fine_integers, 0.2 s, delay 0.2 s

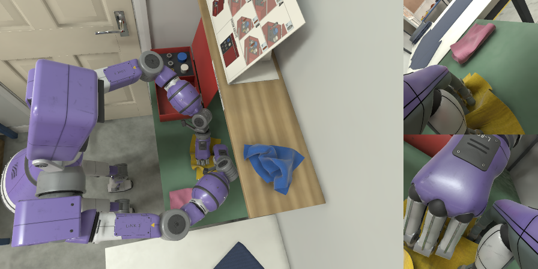R 589 31 15, 0 1 -100, 15 99 1, 30, tips 14 18 124, 21 63 126, 4 63 125, -12 63 122. L 522 41 15, 16 -5 -99, 15 99 -2, 33, tips 14 -20 124, 21 -74 125, 4 -61 125, -13 -61 122. Base. Camera 364 -247 1113, 15 34 -93, 98 -15 11
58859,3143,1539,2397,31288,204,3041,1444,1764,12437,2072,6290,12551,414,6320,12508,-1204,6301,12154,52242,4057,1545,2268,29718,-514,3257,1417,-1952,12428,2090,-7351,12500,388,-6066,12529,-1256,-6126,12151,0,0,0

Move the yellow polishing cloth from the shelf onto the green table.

58763,3190,1037,2374,31304,288,1291,1543,2737,12446,2072,5373,12562,415,5484,12514,-1204,5488,12153,52217,4196,1099,2289,29744,-448,1751,1542,-2834,12439,2081,-6756,12499,387,-5251,12537,-1258,-5307,12157,3,-5,-1
